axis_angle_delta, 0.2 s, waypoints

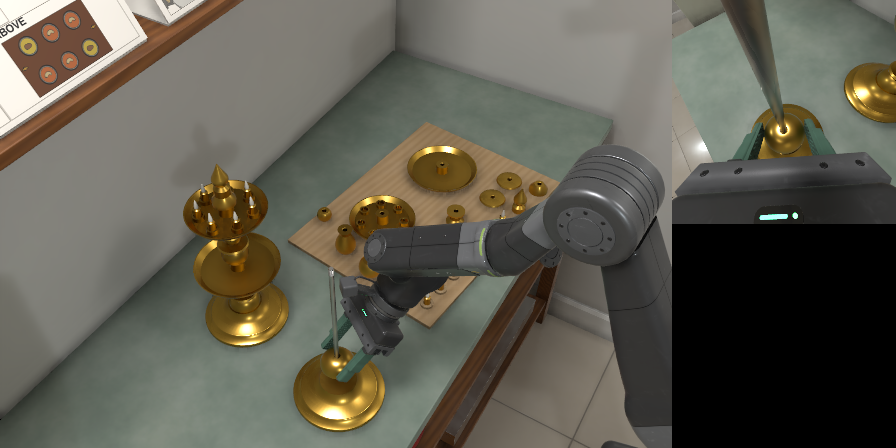R 609 -76 899, 48 44 -76, 67 -74 0, 57. Base. Camera 346 550 1912, 26 -65 -72, -94 -34 -4

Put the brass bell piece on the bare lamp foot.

position: -0.2 -0.1 -3.3; rotation: 0.71 0.25 -0.66 0.2; gripper: 4.7
base: 0.0 -0.1 0.0
